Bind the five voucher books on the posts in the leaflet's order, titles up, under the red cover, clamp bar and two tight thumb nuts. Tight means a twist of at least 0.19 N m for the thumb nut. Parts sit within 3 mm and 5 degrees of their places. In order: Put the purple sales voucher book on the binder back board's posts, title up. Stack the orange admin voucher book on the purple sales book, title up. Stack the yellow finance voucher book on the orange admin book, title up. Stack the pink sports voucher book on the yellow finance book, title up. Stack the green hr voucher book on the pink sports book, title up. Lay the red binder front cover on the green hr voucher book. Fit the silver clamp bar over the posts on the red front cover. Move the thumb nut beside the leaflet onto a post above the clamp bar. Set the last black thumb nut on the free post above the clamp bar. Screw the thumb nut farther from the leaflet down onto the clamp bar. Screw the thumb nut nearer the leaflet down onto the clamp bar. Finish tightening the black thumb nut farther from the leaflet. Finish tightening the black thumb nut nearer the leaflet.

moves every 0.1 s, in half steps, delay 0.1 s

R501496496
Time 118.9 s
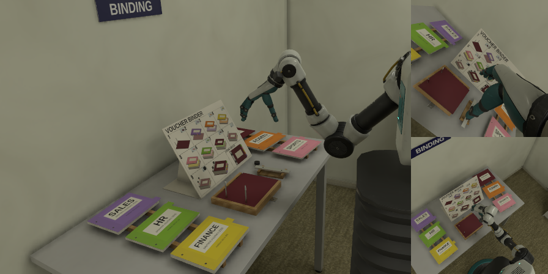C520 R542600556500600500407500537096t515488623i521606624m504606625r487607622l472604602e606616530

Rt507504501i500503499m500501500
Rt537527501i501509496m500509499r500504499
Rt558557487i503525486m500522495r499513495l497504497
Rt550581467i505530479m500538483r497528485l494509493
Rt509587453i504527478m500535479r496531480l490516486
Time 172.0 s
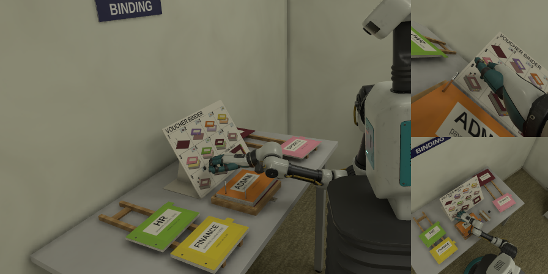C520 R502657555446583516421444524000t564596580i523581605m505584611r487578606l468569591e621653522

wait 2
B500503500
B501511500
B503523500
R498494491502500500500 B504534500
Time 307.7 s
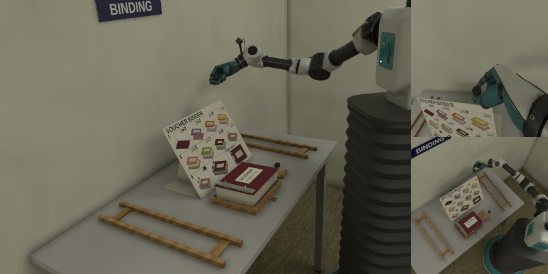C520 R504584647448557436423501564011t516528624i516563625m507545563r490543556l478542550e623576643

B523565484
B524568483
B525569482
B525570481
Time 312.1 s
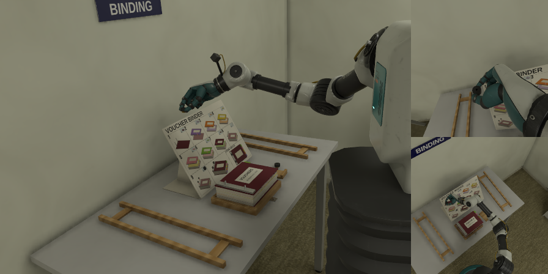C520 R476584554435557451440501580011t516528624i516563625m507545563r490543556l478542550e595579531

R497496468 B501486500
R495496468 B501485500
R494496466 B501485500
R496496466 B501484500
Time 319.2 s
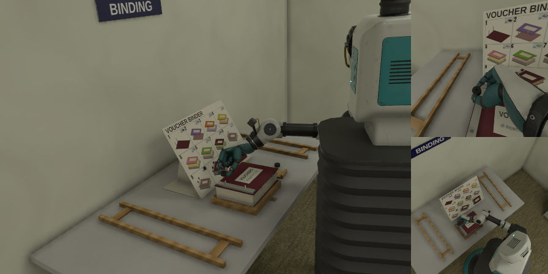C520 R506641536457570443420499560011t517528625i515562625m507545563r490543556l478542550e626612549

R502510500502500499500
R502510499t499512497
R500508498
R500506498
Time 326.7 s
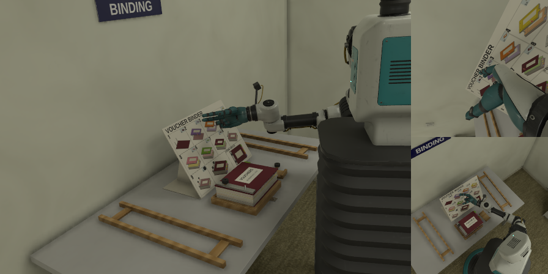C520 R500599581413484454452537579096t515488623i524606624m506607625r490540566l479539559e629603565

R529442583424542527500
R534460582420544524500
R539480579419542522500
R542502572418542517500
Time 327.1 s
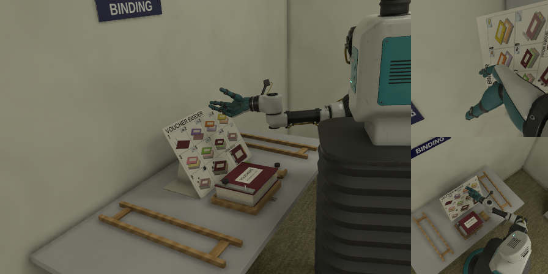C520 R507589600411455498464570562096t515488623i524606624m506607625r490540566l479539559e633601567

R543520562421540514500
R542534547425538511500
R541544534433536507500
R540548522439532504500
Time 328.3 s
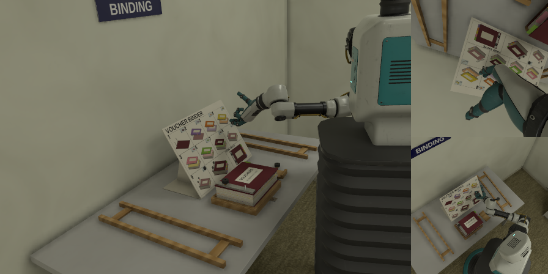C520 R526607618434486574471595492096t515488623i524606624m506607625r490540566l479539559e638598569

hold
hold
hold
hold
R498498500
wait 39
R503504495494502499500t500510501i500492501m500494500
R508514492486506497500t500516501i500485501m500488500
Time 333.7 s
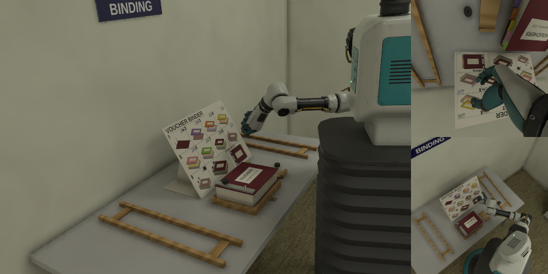C520 R535624613448527581477587457042t515519624i523576626m506575625r490540566l479539559e640594573

R522538485465514492500t500504499i500496499m500499499r500500499l500500499
R522538485465512490500t500502500i500499500m500497500r500499500l500500501
R524538487465512490500t500503500i500498500m500498501r500500499l501500500
R524538487465514490500t500507499i500496499m500497499r500500498l500501498
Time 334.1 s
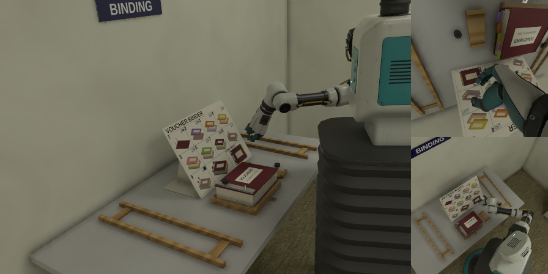C520 R541633610458549577478576439038t515521624i523573625m506574625r490540566l479539559e641589578

R524538487465514490500t500499500i501500500m500499500r500500501l500501500
R524538487465514490500t500498500i500502500r500500501l500500501
R524536487465514492500m500501501
R526532488465514492500
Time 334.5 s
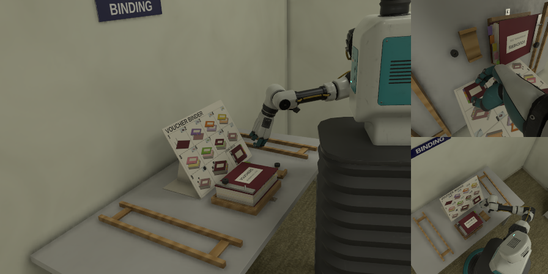C520 R546642608470569566476561425036t515521624i524573625m506573625r490540566l479539559e641582583

R524526487467512490500
R523524489467512490500
R521522491465514492500
R523520491465514492500
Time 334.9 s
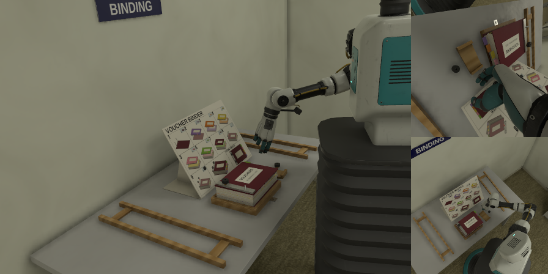C520 R552649605480585550472543415038t515521624i523573625m506573625r490540566l479539560e641577587

R523518489465514490500
R523518489467512490500
R523518489465514490500
R525518490465514490500
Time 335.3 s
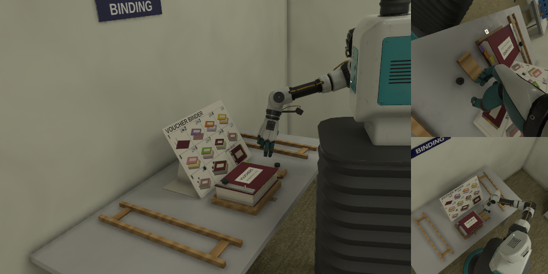C520 R557654602490595529465524409038t515521624i523573625m506573625r490540566l479539560e639574589

R525518490465514490500
R523518489467512492500
R519516490473510493500
R514510493482508496500
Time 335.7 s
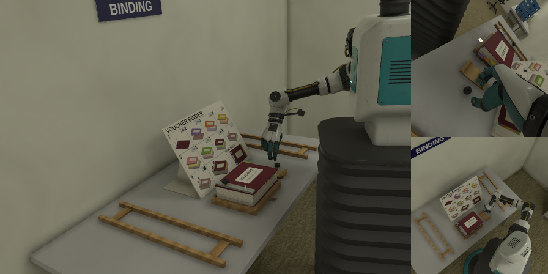C520 R563658600498600506457504410038t515521624i523573625m506573625r490540566l479539560e637577588

R507504496491504496500
hold
hold
hold
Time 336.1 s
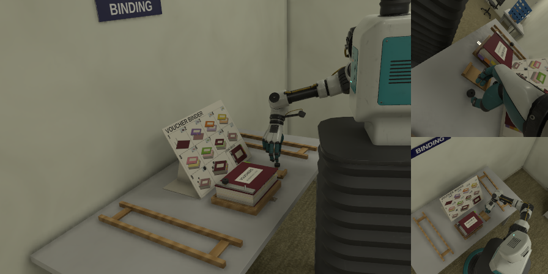C520 R564660599500600499455499411038t515521624i523573625m506573625r490540566l479539560e635579587

hold
R502506500m500499500
R502518500502500500500t500505500i500498500m500497499r500500499l500500499
R500528500t500500501i500501500m500499500r500500501l501500500
R500530498t500504500i500498500m500498500r500500499l500500499
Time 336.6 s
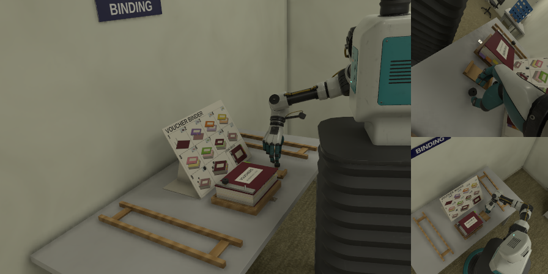C520 R564662599500600500455500411034t515523624i523572625m506571625r490540566l479539559e635581586

R500526498t500499500i500499500m500501500r500500501l500500501
R500522500i500499500m500501500
R498510500t500498500
hold
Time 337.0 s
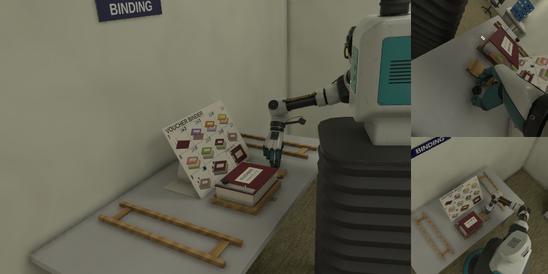C520 R564668600500600500455500411034t515522624i523572625m506572625r490540566l479539560e632587582

hold
Rt500511500i500489500m500489500
Rt500504500i500499500m500498500r500500499l500500499
Rt500503500i500497500m500497500
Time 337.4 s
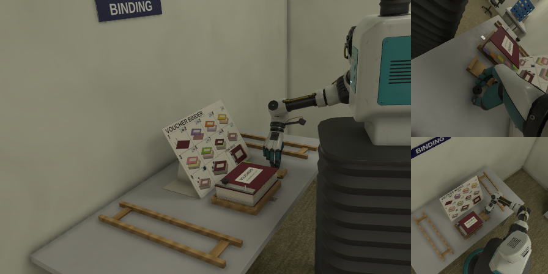C520 R564668600500600500455500411025t515527625i524567625m506567625r490540567l479539560e632587582

Rt500504500i500495500m500495500
Rt500504500i500495500m500495500
Rt500505500i500495500m500495500
Rt500504499i500499499m500499499
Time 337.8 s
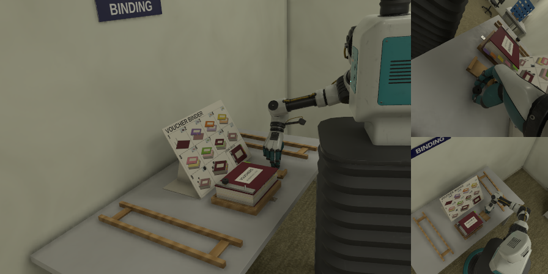C520 R564668600500600500455500411020t515529625i524564626m506564626r490540566l478539559e632587582

Rt501508498i499497499m500497499r500500498l501500499
Rt501512496i499495498m500496497r500500497l501500497
Rr500500497
Rt501512497i499493498m500494498r500500497l501500497
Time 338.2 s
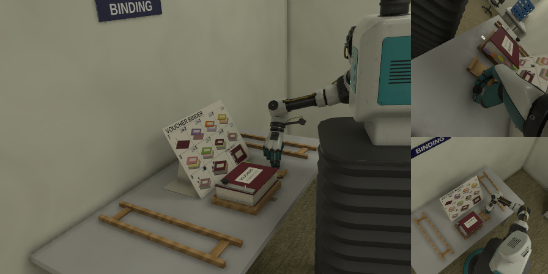C520 R564668600500600500455500411018t515530624i524564625m507564625r490540563l479539557e632587582

Rt501511497r500500497
Rr500500497l500500498
hold
Rm499494498r500501497l500500498
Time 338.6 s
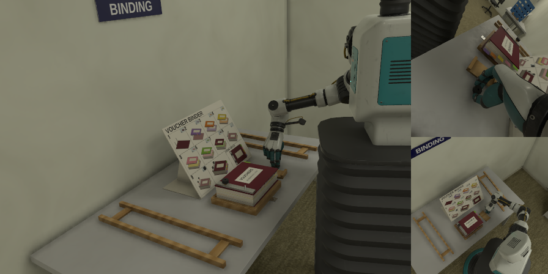C520 R564668600500600500455500411018t515530624i524564625m507563625r491540560l479539554e632587582

Rt501508498i499495499m499496499l500501498
R500488498
R500474498r499501499l500501499
R499456498l500501499
R499442498
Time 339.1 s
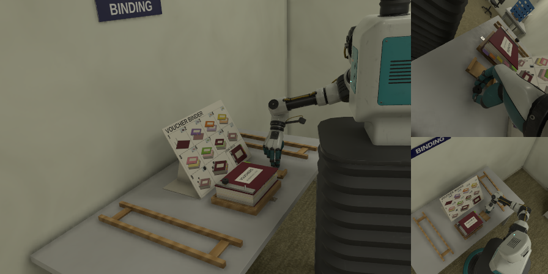C520 R564666599500600500455500411018t515530624i524564626m506563626r490541557l479540552e633585583

R494426499r500502499l500501499
R484418496
R459426492
R433444488
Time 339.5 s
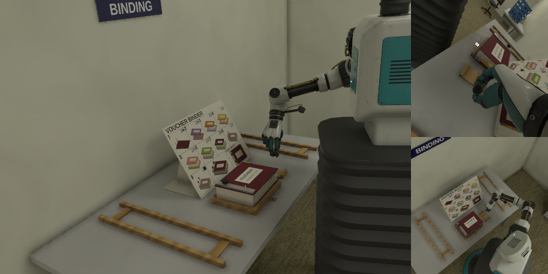C520 R563653599500600501455500411018t515530624i524564626m506563626r490543556l478542551e636572591

R411458485
R405468485
R411474487t501509498m500495498
R425476488
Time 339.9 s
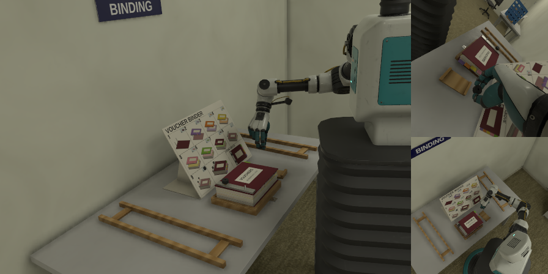C520 R547643597500600500455500411018t515530624i524564626m506563626r490543556l478542551e626582587

R447482491i499494499
R469488493i499494498
R487494495t501508498i500495499m500496499
hold
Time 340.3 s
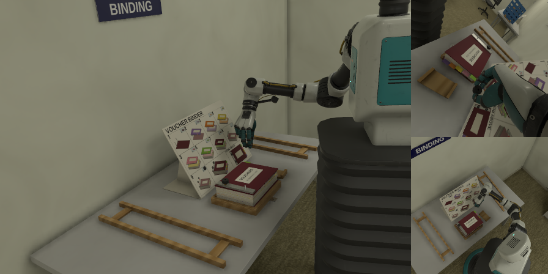C520 R535640595500600500455500411018t515530624i523563626m506563625r490543556l478542551e613589582

R500496498
hold
hold
hold
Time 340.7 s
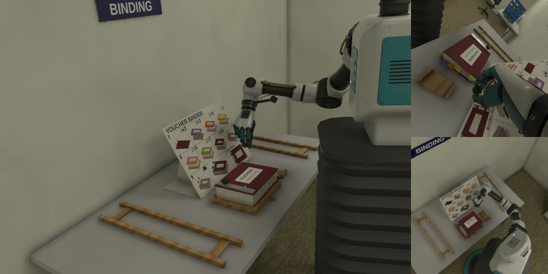C520 R534640595500600500455500411018t515530624i524563626m506563626r490543556l478542551e612590582

hold
R502498499
hold
R502496499
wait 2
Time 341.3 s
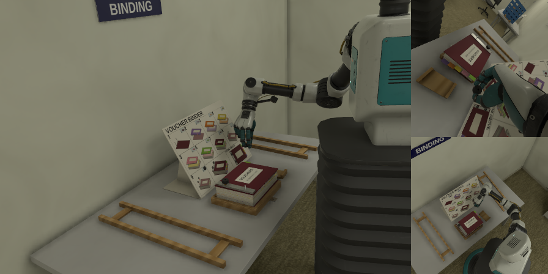C520 R535640596500600500455500411018t515530624i524563626m506563626r490543556l478542551e612589582

hold
B500502500
B499510500
B498522500
B498533500
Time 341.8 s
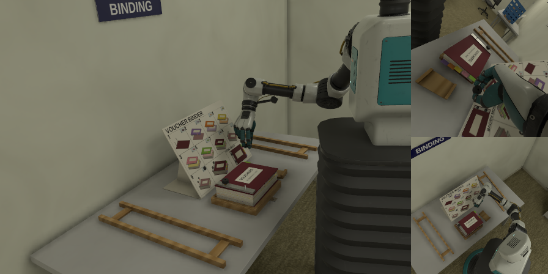C520 R534641594500600500455500411018t515530624i524563626m506563626r490543556l478542551e612589580

B497543500
B497551500
B496558500
B496562500
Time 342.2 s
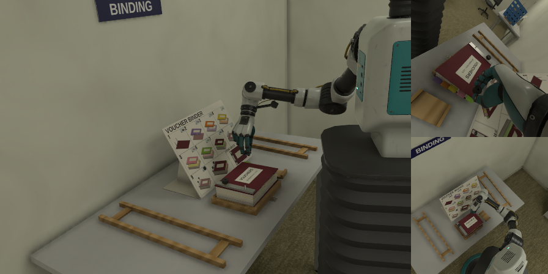C520 R531640574500600500455500411018t515530624i524563626m506563626r490543556l478542551e610590563

Ri498495498 B495564500
R502498500 B496563500
B496561500
B496556500
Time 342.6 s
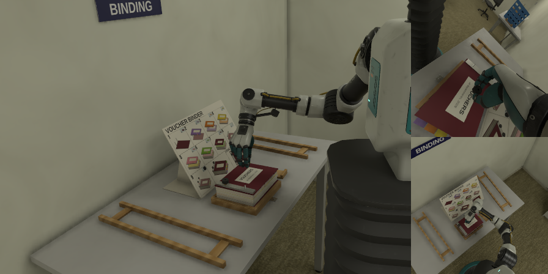C520 R527640547500600500455500411018t515530624i523563625m506563626r490543556l478542551e605589537

B496551500
B497542500
B498531500
B499521500
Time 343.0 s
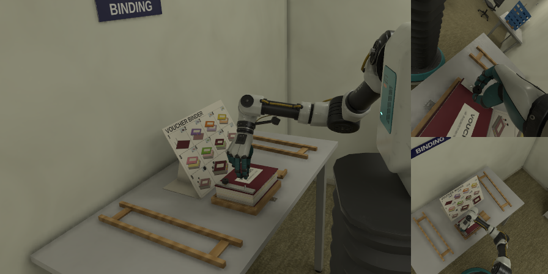C520 R524640527500600501455500411018t515530624i523563625m506563626r490543556l478542551e602589515

hold
hold
hold
hold
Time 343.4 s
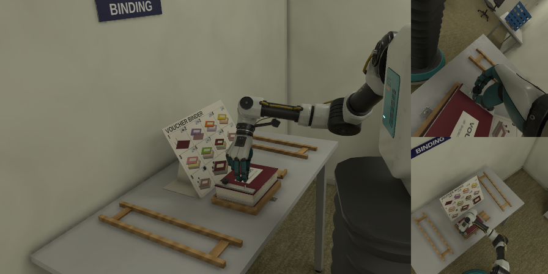C520 R523640524500600500455500411018t515530624i523563625m506563626r490543556l478542551e601589510

hold
hold
hold
hold
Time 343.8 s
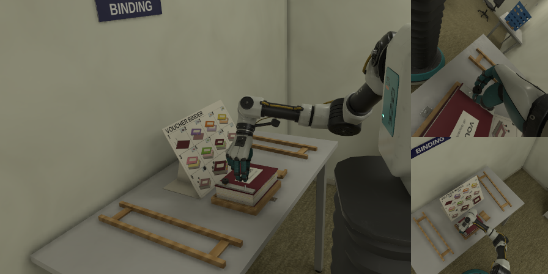C520 R523640524500600500455500411018t515530624i523563625m506563626r490543556l478542551e601589510

hold
hold
hold
R501498496
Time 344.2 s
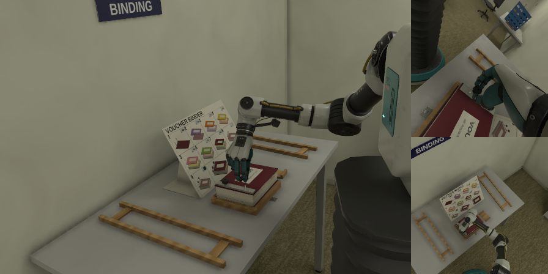C520 R523640524500600500455500411018t515530624i523563625m506563626r490543556l478542551e601589510

R501504496
R500508498
R500510498
R500508498
R500508498
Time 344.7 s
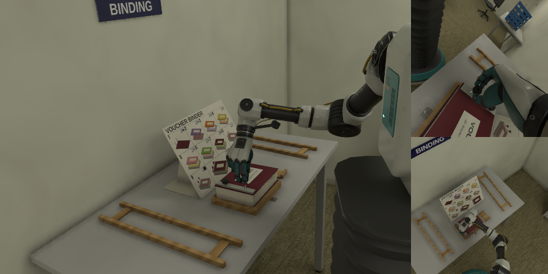C520 R523642524500600500455500411018t515530624i523563625m506563626r490543556l478542551e600590509

R500508500
R500508498
R500508498
R500506498
